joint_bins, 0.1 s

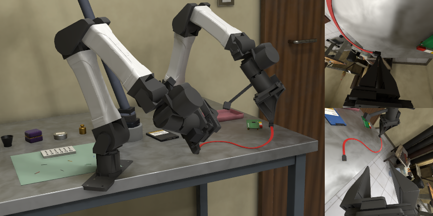R joints -14 -22 155 7 30 80, 307 -187 129, 52 76 -38, 66 -7 75, 54. L joints 32 20 99 30 106 35, 453 81 61, 57 -3 -82, -10 99 -10, 4. Camera 544 -1372 457, -28 93 -24, 96 28 -4

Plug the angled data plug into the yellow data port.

137 130 129 115 130 125 182 124 122 133 129 118 136 3
